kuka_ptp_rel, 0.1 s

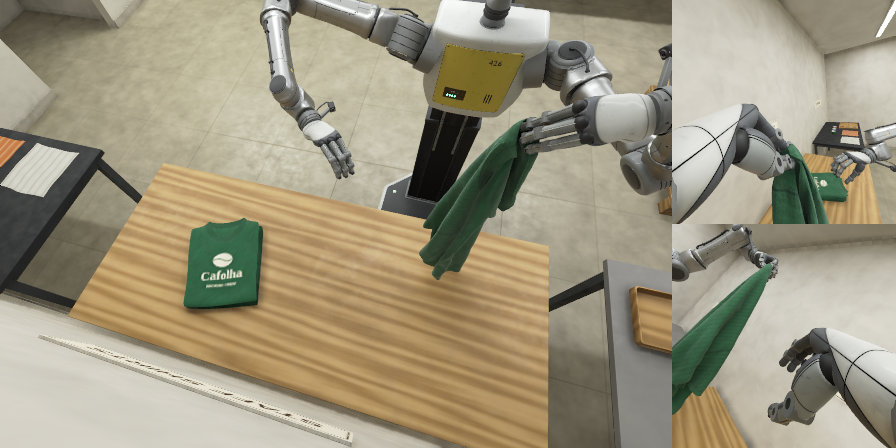R joints 127 103 -132 116 -142 -22 -116, 566 -289 501, 52 53 -67, 47 48 74, 59, tips 13 14 134, 25 89 136, 7 88 135, -12 89 131. L joints 83 44 -12 95 99 -76 32, 610 55 783, -11 -68 -73, -64 61 -47, 0, tips 17 -44 135, 27 -54 136, 6 -53 136, -11 -51 132. Torso joints 841. Base. Camera 1064 -110 1220, -42 -19 -89, -30 95 -6

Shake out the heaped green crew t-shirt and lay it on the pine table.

R: GRIP(59.0)
L: PTP_REL {A1 0.24, A2 -0.79, A3 0.72, A4 -1.98, A5 2.33, A6 -1.42, A7 -2.79}
